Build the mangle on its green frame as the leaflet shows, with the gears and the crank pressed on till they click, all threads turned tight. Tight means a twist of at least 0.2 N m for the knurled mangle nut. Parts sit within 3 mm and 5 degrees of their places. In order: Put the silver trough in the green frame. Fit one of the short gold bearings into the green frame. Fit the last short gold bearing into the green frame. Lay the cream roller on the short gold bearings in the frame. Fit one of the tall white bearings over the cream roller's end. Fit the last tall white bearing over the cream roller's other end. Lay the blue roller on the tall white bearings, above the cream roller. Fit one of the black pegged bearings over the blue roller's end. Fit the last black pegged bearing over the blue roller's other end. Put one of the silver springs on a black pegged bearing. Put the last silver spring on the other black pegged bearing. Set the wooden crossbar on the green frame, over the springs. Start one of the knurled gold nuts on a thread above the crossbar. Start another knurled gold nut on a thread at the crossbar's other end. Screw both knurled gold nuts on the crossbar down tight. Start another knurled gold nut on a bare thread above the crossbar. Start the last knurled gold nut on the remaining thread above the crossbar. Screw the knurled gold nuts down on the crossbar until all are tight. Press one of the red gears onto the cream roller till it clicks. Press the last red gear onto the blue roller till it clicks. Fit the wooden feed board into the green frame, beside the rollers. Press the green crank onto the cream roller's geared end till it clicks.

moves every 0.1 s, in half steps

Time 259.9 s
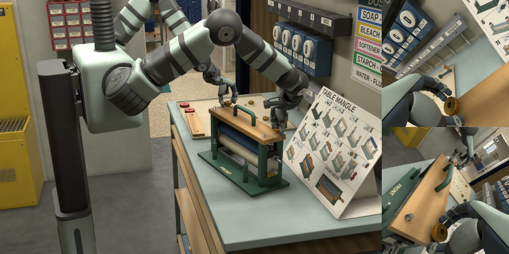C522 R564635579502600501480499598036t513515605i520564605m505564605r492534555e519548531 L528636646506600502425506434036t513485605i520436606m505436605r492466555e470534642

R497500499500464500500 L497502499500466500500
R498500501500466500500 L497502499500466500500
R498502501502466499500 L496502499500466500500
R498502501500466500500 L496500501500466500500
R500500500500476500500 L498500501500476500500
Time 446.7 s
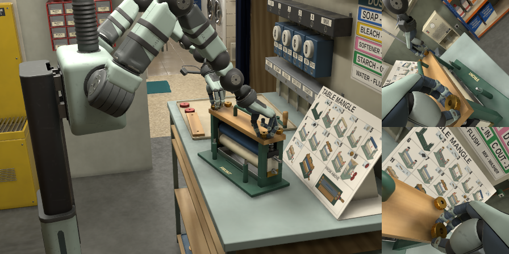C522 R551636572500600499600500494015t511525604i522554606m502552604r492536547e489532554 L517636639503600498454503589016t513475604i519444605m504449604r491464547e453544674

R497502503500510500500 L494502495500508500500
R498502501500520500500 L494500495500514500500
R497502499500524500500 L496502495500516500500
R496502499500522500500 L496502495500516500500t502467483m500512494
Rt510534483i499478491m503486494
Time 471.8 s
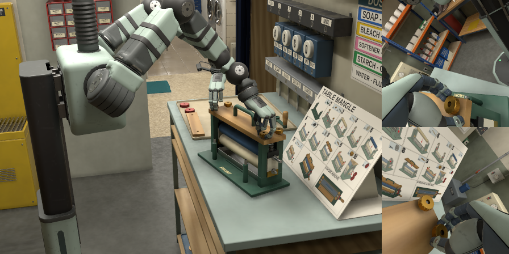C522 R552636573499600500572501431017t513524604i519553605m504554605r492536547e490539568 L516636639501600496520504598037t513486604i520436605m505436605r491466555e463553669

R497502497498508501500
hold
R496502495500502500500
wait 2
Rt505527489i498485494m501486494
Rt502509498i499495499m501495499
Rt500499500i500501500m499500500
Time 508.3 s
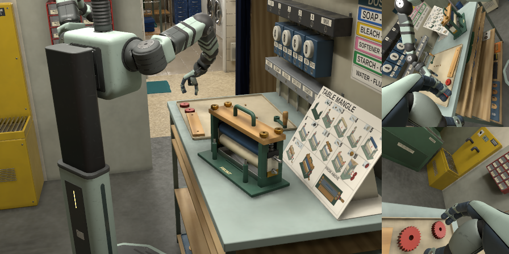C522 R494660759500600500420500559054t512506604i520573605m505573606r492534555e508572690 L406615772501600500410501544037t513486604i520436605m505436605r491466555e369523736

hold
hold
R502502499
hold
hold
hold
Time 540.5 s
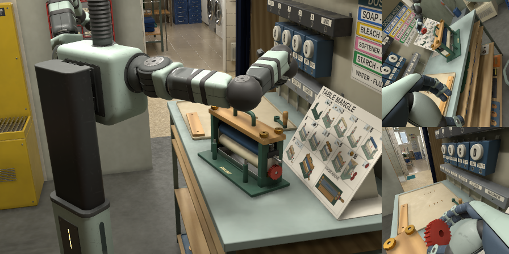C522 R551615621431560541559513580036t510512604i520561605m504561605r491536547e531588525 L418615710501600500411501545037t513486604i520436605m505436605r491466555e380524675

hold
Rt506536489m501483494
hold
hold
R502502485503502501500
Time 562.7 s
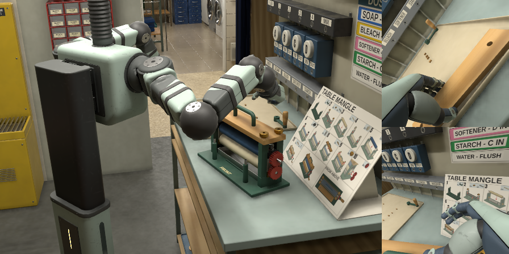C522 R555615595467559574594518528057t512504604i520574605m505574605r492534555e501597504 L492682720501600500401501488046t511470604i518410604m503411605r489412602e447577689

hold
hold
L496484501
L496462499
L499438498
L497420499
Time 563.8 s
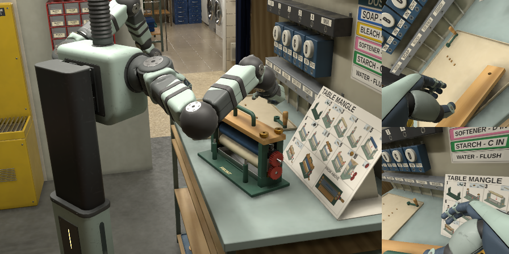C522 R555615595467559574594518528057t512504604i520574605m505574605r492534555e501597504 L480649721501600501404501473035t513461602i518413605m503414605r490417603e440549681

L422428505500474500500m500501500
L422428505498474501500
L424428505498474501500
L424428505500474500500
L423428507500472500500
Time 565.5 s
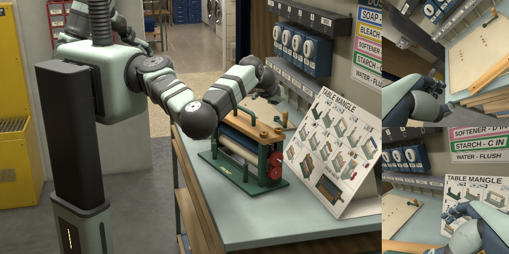C522 R555615595467559574594518528057t512504604i520574605m505574605r492534555e501597504 L445614723500600501424500435037t513462602i518411604m503413605r490415603e418521659

Lt500511502i500495498m500491498r499491497
Lt500509501i500496498r500493498
L497502499i500496498m500497500
Lm500498500r500496499
Lm500498500r500496499
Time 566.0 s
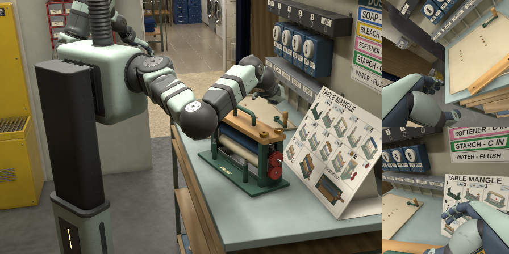C522 R555615595467559574594518528057t512504604i520574605m505574605r492534555e501597504 L445614723500600501424500435058t513475604i518407603m503404603r489404600e418521659

Li501496498m500498500
Lm500498500
Lm500498500
Li500496498
hold
L502506499i500496498
L515520502500502500500i500496498
L534538502499504503500e538522520
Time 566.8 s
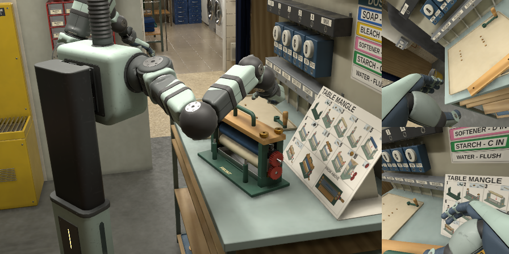C522 R554615595467559574594518528057t512504604i520574605m505574605r492534555e501597504 L447616723500600501423500436062t513476604i519402600m503401603r489400599e419522660

L554560504497506505500e555536529
L568576504497508505500e559546536
L575584504500508506500e545548545
L575584504500508506500e539548544
L575582504499510504500e534552548
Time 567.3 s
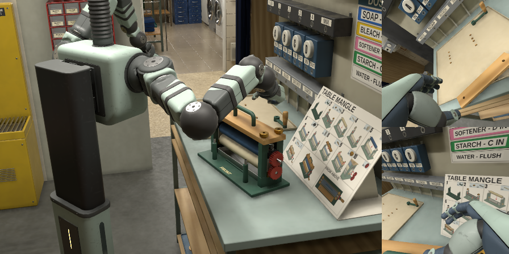C522 R555615595467559574594518528057t512504604i520574605m505574605r492534555e501597504 L464635725494600499419495441063t513476604i519400599m503401603r489400599e432533670

L575582504499510504500e540560542
L573582505500508506500e544566534
L568578504500508506500e534564536
L555562502499506504500e522554531
L536542501499504503500
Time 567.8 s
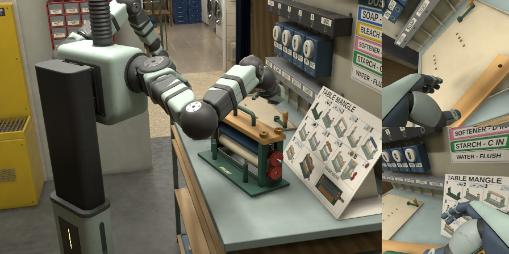C522 R555615595467559574594518528057t512504604i520574605m505574605r492534555e501597504 L482654726489599498416490447063t513476604i519400599m503401603r489400599e441550680

L517522501
hold
hold
hold
hold
L501520496
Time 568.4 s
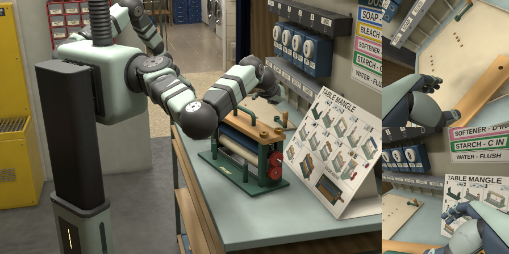C522 R555615595467559574594518528057t512504604i520574605m505574605r492534555e501597504 L485658726488599498415489448063t513476604i519400599m503401603r489400599e443553681

L503540491
L505562484
L507574483
L502572487
L496560493
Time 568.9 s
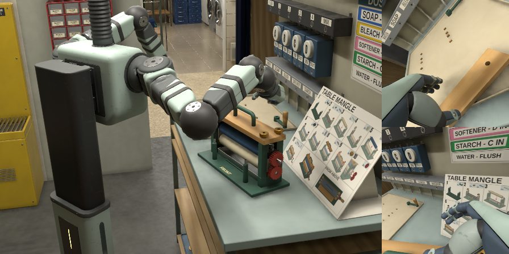C522 R555615595467559574594518528057t512504604i520574605m505574605r492534555e501597504 L487673722488599498415488448063t513476604i519400599m503401603r489400599e447564684

L493544498
L494530500
L496514501
hold
L497500499
hold
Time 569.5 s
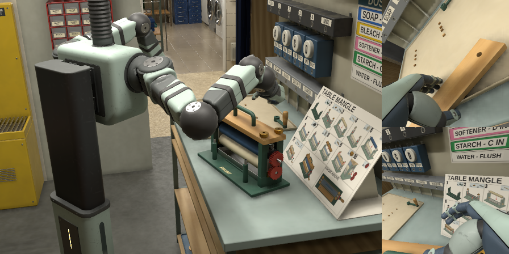C522 R555615595467559574594518528057t512504604i520574605m505574605r492534555e501597504 L486680722488599498415489448063t513476604i519400599m503401603r489400599e448569685

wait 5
Lt500491500i499507504m500509503r500508503
Lt500489499i499509504
Lt501488498i499509504m500508502r500507503
Lt502486496i500507502m500505500r500505501
Lt502484494i500509503m501504500
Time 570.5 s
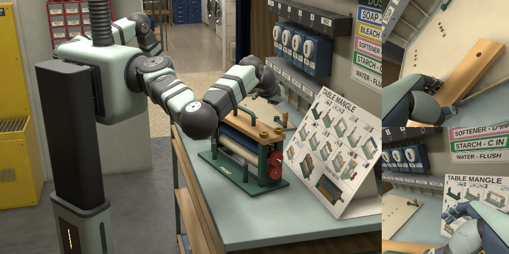C522 R555615595467559574594518528057t512504604i520574605m505574605r492534555e501597504 L486680722488599498415489448047t513468604i518408603m503409606r489408602e448569685

Lt501484494m501505500r501503500
Lt499485494m501507501r501505501
Lt498485494m501508501r501506501
L497500499
Lt498484493
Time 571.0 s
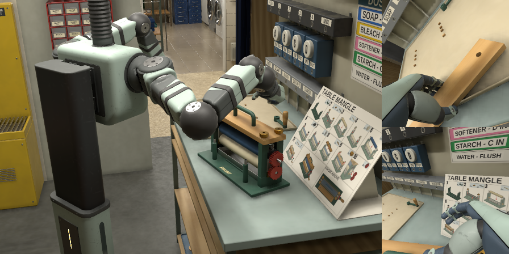C522 R555615595467559574594518528057t512504604i520574605m505574605r492534555e501597504 L486680722488599498415489448046t513468604i518409603m504410605r489410601e448569685

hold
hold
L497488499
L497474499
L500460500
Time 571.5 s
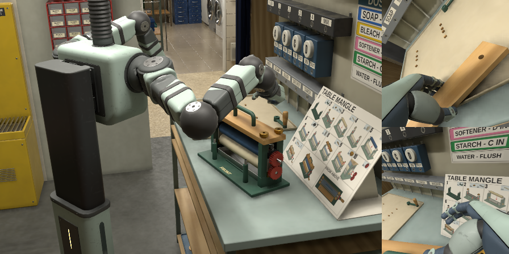C522 R555615595467559574594518528057t512504604i520574605m505574605r492534555e501597504 L486677722488599498415488448046t511468604i518409603m504410605r489410601e448566685

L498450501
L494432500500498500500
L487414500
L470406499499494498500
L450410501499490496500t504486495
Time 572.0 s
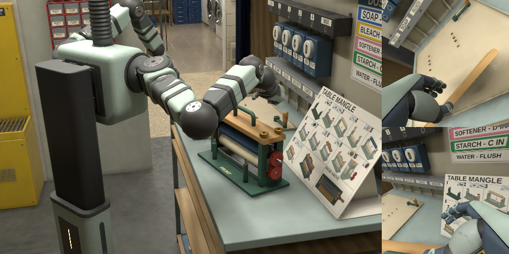C522 R555615595467559574594518528057t512504604i520574605m505574605r492534555e501597504 L484658722489599498416489446028t511456599i518415605m504415606r490414602e443550680

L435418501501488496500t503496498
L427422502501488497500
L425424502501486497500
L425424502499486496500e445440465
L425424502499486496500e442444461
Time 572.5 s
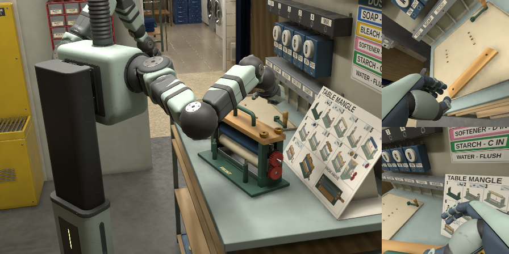C522 R555615595467559574594518528057t512504604i520574605m505574605r492534555e501597504 L466636723492600497423492437023t514452597i518416606m504417606r490415602e429532672

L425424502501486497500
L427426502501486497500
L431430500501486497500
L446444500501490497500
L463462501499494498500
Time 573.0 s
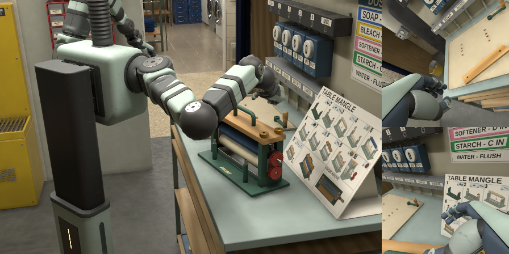C522 R554615595467559574594518528057t512504604i520574605m505574605r492534555e501597504 L448617723496600498431496428023t514452597i518416606m504417606r490415602e413520660

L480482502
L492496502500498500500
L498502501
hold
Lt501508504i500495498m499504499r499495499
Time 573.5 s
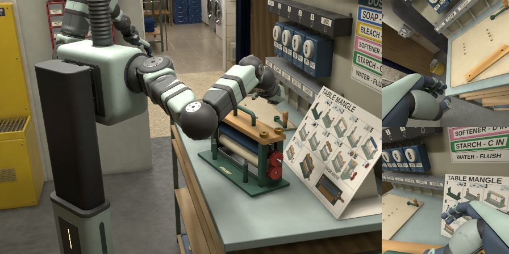C522 R555615595467559574594518528057t512504604i520574605m505574605r492534555e501597504 L446614723496600498432496427023t514452597i518416606m504417606r490415602e411519659

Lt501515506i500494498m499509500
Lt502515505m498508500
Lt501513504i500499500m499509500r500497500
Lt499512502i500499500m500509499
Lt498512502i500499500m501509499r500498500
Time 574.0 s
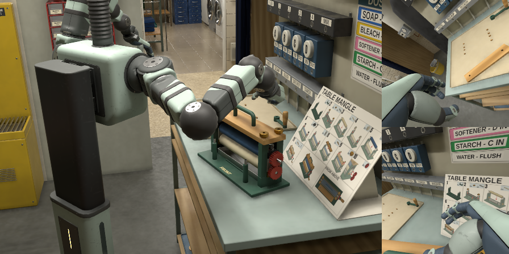C522 R555615595467559574594518528057t512504604i520574605m505574605r492534555e501597504 L446614723496600498432496427037t515468604i518411604m503427606r489409602e411519659

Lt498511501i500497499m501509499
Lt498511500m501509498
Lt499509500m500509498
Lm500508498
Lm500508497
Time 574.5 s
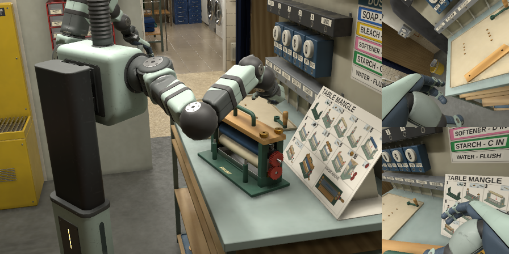C522 R555615595467559574594518528057t512504604i520574605m505574605r492534555e501597504 L446614723496600498432496427047t513484605i518408603m504442603r489408602e411519659

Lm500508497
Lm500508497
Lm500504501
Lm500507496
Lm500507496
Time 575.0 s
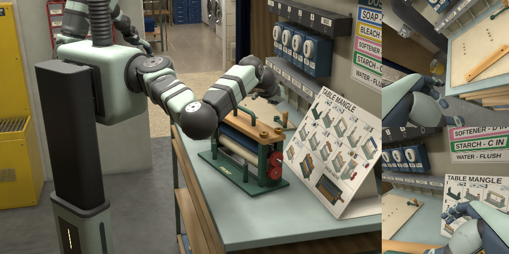C522 R555615595467559574594518528057t512504604i520574605m505574605r492534555e501597504 L446614723496600498432496427043t513486605i518408603m504452601r489408602e411519659

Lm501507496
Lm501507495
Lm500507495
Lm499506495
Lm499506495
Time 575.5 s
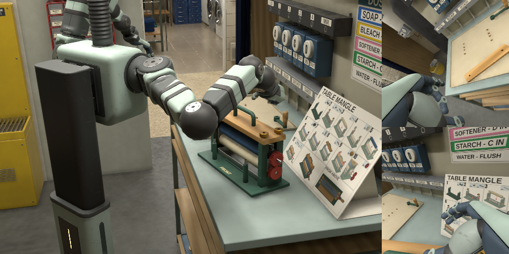C522 R555615595467559574594518528057t512504604i520574605m505574605r492534555e501597504 L446614723496600498432496427038t513486605i518407603m504464593r489408602e411519659

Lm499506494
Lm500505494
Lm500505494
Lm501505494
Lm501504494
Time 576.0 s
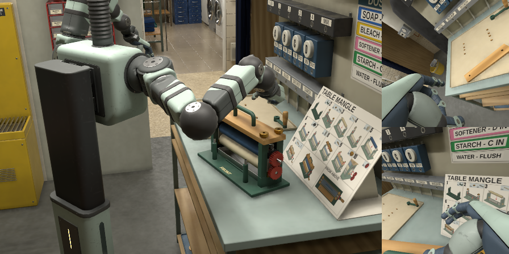C522 R555615595467559574594518528057t512504604i520574605m505574605r492534555e501597504 L446614723496600498432496427033t513486605i518407603m504473583r489408602e411519659

L500504500m501503495
L514514504499502498500m501502496
L530530508499504498500m500501497
L548546512497508497500m500500497
L564558516497510497500
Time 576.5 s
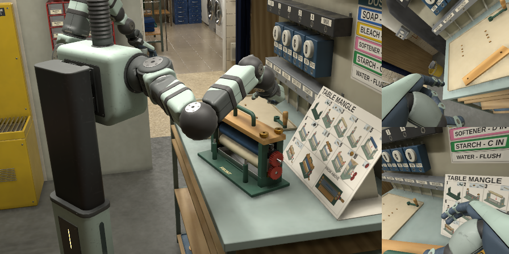C522 R554615595467559574594518528057t512504604i520574605m505574605r492534555e501597504 L452620725497600497430496429032t513486605i518407603m505476577r489408602e415522665

L570564518499510496500m500500498
L570564518498508494500m500500498
L572564517498510494500m500500498
L572566515498510494500m500500498
L570566518498510494500m500500498
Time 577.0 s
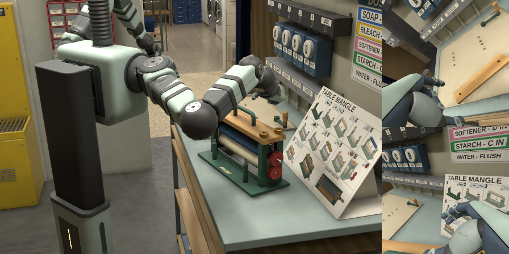C522 R555615595467559574594518528057t512504604i520574605m505574605r492534555e501597504 L472637729501600495424497436032t513486605i518407603m505476573r489408602e428536679

L570564518498510494500m500500498
L570564516498510494500m500499498
L570564516499510496500m500499498
L568562517497510497500m500499498
L564558516498508494500m500499498
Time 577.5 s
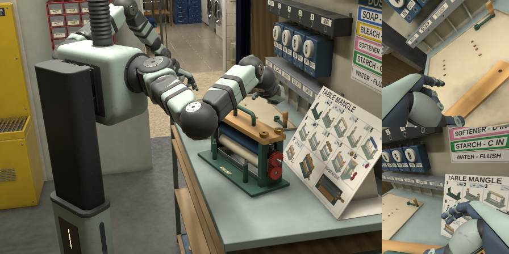C522 R555615595467559574594518528057t512504604i520574605m505574605r492534555e501597504 L492654734503600492418498443032t513486605i518407603m505475570r489408602e437555689

L548546512498506494500m500499498
L531532507m500499498
L516516503499502498500m500499498
Lm500499498
Lm500499498
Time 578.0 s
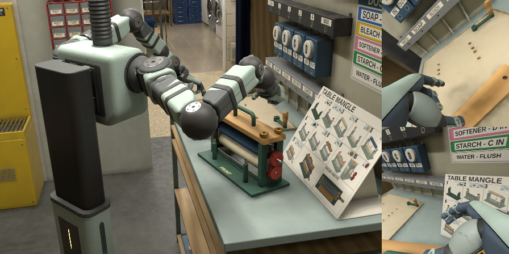C522 R555615595467559574594518528057t512504604i520574605m505574605r492534555e501597504 L500661736506599490416499446033t513486605i518407603m505473566r489408602e440566692

Lm500499498
L497504499m500499498
L500518494m500499498
L503536489m500499498
L506558486m500499498
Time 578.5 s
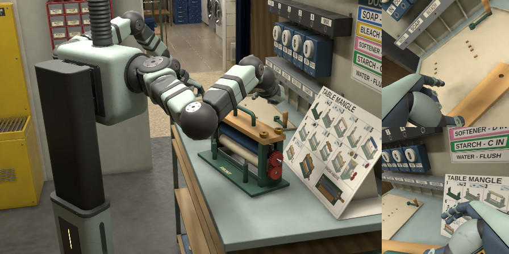C522 R555615595467559574594518528057t512504604i520574605m505574605r492534555e501597504 L501666735506599490416499446034t513486605i518407603m505471563r489408602e441568693

L507572483503500501500m500499498
L503572489m500499498
L500560494
L496544499
L496528501
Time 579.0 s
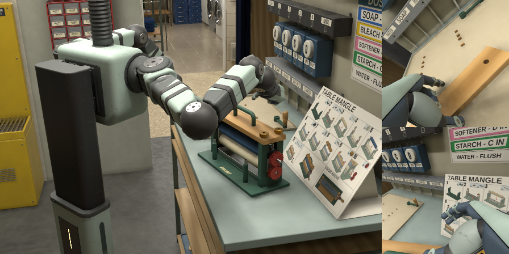C522 R555615595467559574594518528057t512504604i520574605m505574605r492534555e501597504 L502681733505599491416499446035t513486605i518407603m505470561r489408602e444581693

L498514501
hold
Lt499499500
hold
hold
L497502499
L497500499
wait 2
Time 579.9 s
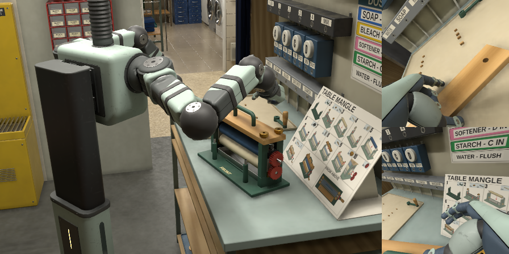C522 R555615595467559574594518528057t512504604i520574605m505574605r492534555e501597504 L502682733505599491416499446034t512486605i518407603m505470561r489408602e444582694

Lt500504500i500501501r500505501
Lt501497500i500502501
Lt500490500i500503501
Lt499490500i500503501r500504500
Lt499490500r500503500
Lt500490500i500503501r500503500
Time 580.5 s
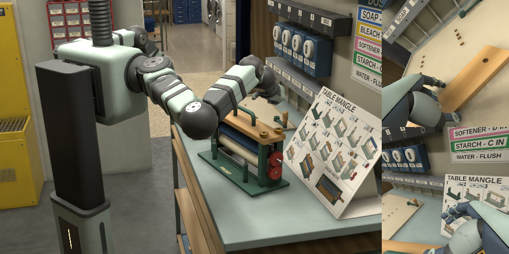C522 R555615595467559574594518528057t512504604i520574605m505574605r492534555e501597504 L502682733505599491416499446024t512478605i518411604m505470561r489415602e444582694

Lt500488499r500503500
L498500501t501486497
Lt501486497r500504500
Lt501486496i500501500
Lt501486496
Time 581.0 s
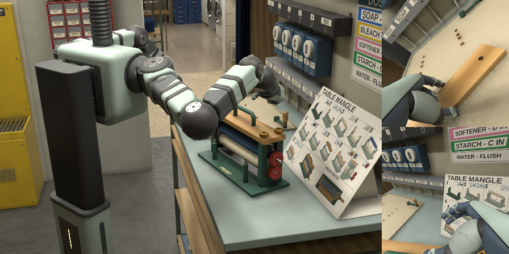C522 R555615595467559574594518528057t512504604i520574605m505574605r492534555e501597504 L502682733505599491416499446017t512470605i518410604m505470561r489413601e444582694

Lt500488497r501506501
Lt500499499i500505502
Lt501503499r501507501
hold
Lt501503498r500506501
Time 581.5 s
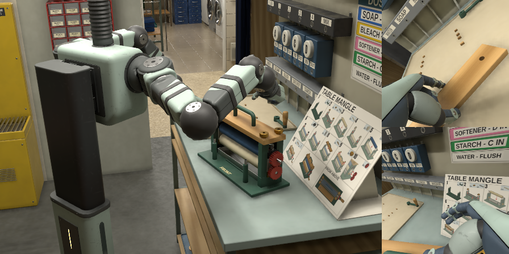C522 R555615595467559574594518528057t512504604i520574605m505574605r492534555e501597504 L502682733505599491416499446020t514474605i518413605m505470561r489416602e444582694

Lt500504499i500503501r500505501
Lt499505499i500503501r500505501
Lt498503500r501505500
hold
hold
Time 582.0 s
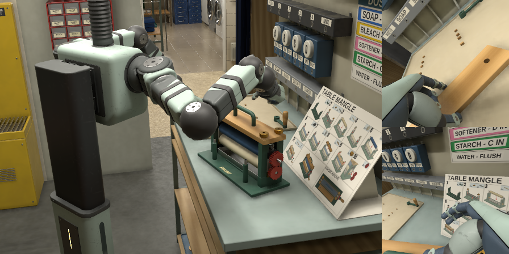C522 R555615595467559574594518528057t512504604i520574605m505574605r492534555e501597504 L502682733505599491416499446025t512481604i518416606m505470561r490421602e444582694

hold
L496502499496500495500
L494500500493500492500
L496500501496500493500
hold
